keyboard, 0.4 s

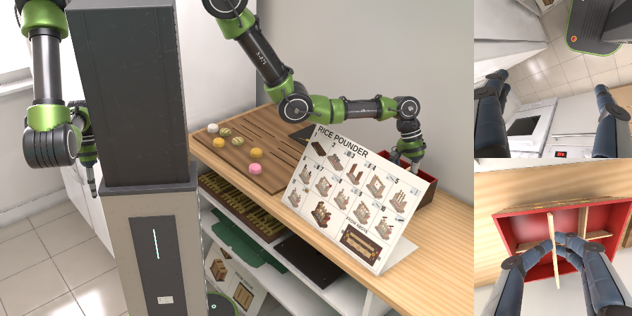R 521 865 1183, -6 98 18, -56 -18 81, 0, tips 0 -7 145, 12 8 146, -12 8 146. L -488 864 1194, -3 97 25, 12 25 -96, 126, tips 0 75 145, 12 -74 147, -12 -74 147. Base. Camera 987, -1 56 83, 100 2 0

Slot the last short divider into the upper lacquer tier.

R> f7 k1 j2
